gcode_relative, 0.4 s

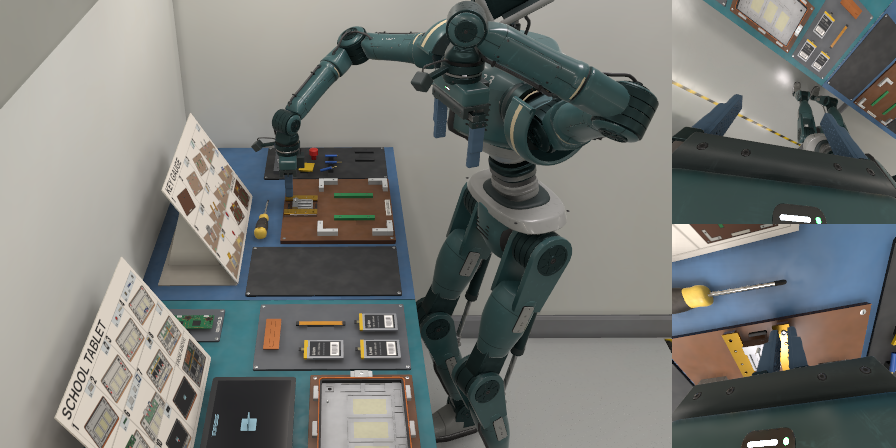R 437 -387 39, 0 -1 -100, -30 -95 1, 12. L 359 379 521, 0 0 -100, 0 -100 0, 110. Base. Camera 960 1428 1109, -29 -80 -53, -94 34 0

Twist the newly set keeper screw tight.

T1 G91 G1 X0.0 Y-0.1 Z0.0 A0.4 B0.1 C47.5 S11.5
